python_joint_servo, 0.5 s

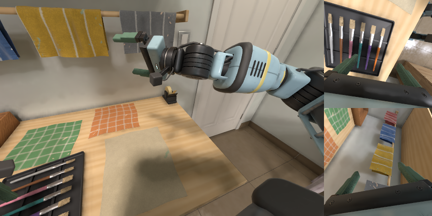R joints 135 53 -85 116 37 -25 -55, 607 -105 380, 75 66 -1, -32 38 87, 110. L joints 124 61 -83 126 96 -96 -23, 417 262 108, -1 -1 -100, -100 -4 1, 110. Torso joints 338. Base. Head -25 35. Camera 217 -37 455, 74 -35 -57, -42 -91 0
right.servo_j([2.351, 0.929, -1.489, 2.020, 0.648, -0.434, -0.962])
right.gripper.move(0.110)
left.servo_j([2.158, 1.066, -1.451, 2.193, 1.683, -1.674, -0.394])
left.gripper.move(0.110)
torso.move(0.338)
base.move(0.000, 0.000, 0.000)
head.move(-0.435, 0.610)

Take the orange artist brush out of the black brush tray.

right.servo_j([2.290, 1.008, -1.446, 2.075, 1.070, -0.951, -0.775])
left.servo_j([2.170, 1.066, -1.468, 2.193, 1.684, -1.665, -0.396])
torso.move(0.339)
